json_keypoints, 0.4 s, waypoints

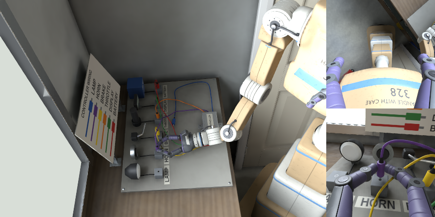R 399 -539 939, 68 -71 -15, -72 -69 1, 9, tips 0 -12 146, 0 13 146. L 284 -3 1446, 0 0 -100, 0 -100 0, 126, tips 0 75 146, 0 -74 147. Base. Camera 851 -1 2090, -42 -45 -79, -63 77 -10
{"right": {"points": [317.5, -453.5, 956.9, 409.8, -529.2, 938.5, 389.0, -549.2, 938.7], "thumb": [0.0, -12.4, 146.0], "index": [0.0, 13.1, 146.2]}, "left": {"points": [284.5, -2.9, 1565.9, 284.3, -75.6, 1445.7, 284.3, 70.5, 1446.1], "thumb": [0.0, 74.6, 146.0], "index": [0.0, -74.0, 146.6]}, "base": [0.0, 0.0, 0.000]}

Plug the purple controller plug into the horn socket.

{"right": {"points": [316.9, -453.7, 951.0, 405.9, -532.7, 932.4, 391.4, -546.5, 932.5], "thumb": [0.0, -3.9, 142.6], "index": [0.0, 1.5, 141.8]}, "left": {"points": [284.1, -2.8, 1566.0, 284.0, -75.7, 1445.9, 284.0, 70.4, 1446.1]}, "base": [0.0, -0.3, 0.001]}
